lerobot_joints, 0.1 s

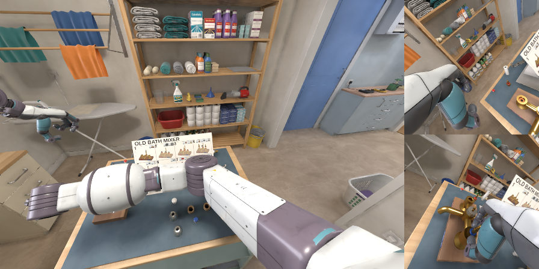R joints 71 -13 -90 85 28 -108 109, 513 356 107, 0 1 -100, 95 -31 0, 12, tips 24 35 134, 26 79 135, 9 56 79. L joints 66 66 -41 88 82 -72 -9, 722 502 341, 0 0 -100, -92 40 0, 24, tips 24 -28 133, 25 -89 135, 9 -54 92. Torso joints 563. Base. Camera 122 -16 708, 79 -15 -59, -18 -98 0
{"right_j1.pos": 71.3, "right_j2.pos": -12.7, "right_j3.pos": -89.7, "right_j4.pos": 85.1, "right_j5.pos": 28.3, "right_j6.pos": -107.7, "right_j7.pos": 108.5, "right_grip.pos": 10, "right_thumb_x.pos": 24.4, "right_thumb_y.pos": 34.6, "right_thumb_z.pos": 133.6, "right_index_x.pos": 26.0, "right_index_y.pos": 79.0, "right_index_z.pos": 135.5, "right_middle_x.pos": 9.0, "right_middle_y.pos": 55.5, "right_middle_z.pos": 78.9, "left_j1.pos": 66.3, "left_j2.pos": 65.9, "left_j3.pos": -41.2, "left_j4.pos": 87.9, "left_j5.pos": 82.0, "left_j6.pos": -72.0, "left_j7.pos": -9.1, "left_grip.pos": 20, "left_thumb_x.pos": 24.0, "left_thumb_y.pos": -27.6, "left_thumb_z.pos": 133.2, "left_index_x.pos": 24.8, "left_index_y.pos": -89.1, "left_index_z.pos": 134.9, "left_middle_x.pos": 8.7, "left_middle_y.pos": -54.2, "left_middle_z.pos": 92.4, "t1.pos": 562.6, "forward.pos": 0.0, "left.pos": 0.0, "turn_left.pos": 0.0}

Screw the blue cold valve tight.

{"right_j1.pos": 72.4, "right_j2.pos": -10.8, "right_j3.pos": -90.8, "right_j4.pos": 87.5, "right_j5.pos": 28.7, "right_j6.pos": -103.3, "right_j7.pos": 103.8, "right_grip.pos": 10, "right_thumb_x.pos": 24.4, "right_thumb_y.pos": 33.7, "right_thumb_z.pos": 133.0, "right_index_x.pos": 26.2, "right_index_y.pos": 79.1, "right_index_z.pos": 135.1, "right_middle_x.pos": 9.0, "right_middle_y.pos": 54.8, "right_middle_z.pos": 79.4, "left_j1.pos": 66.4, "left_j2.pos": 65.8, "left_j3.pos": -41.2, "left_j4.pos": 87.9, "left_j5.pos": 81.9, "left_j6.pos": -72.0, "left_j7.pos": -9.0, "left_grip.pos": 20, "left_thumb_x.pos": 23.9, "left_thumb_y.pos": -27.5, "left_thumb_z.pos": 133.2, "left_index_x.pos": 24.7, "left_index_y.pos": -89.2, "left_index_z.pos": 135.0, "left_middle_x.pos": 8.7, "left_middle_y.pos": -54.4, "left_middle_z.pos": 92.0, "t1.pos": 562.4, "forward.pos": 0.2, "left.pos": 0.1, "turn_left.pos": 0.0}
